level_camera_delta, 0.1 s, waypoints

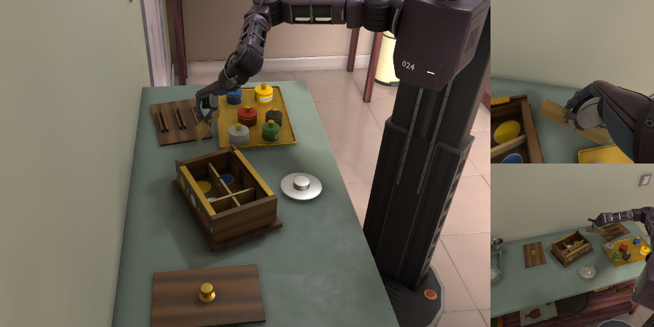R -105 752 1137, -13 95 -28, -91 0 41, 1, tips 12 33 104, 20 46 105, 4 47 105, -8 29 54, -17 33 45. Base. Camera 914, 0 62 78, 100 -1 0

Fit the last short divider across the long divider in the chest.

R507501469500510500499t503521491i498490496m500491496r500501499l500500500 B500500500
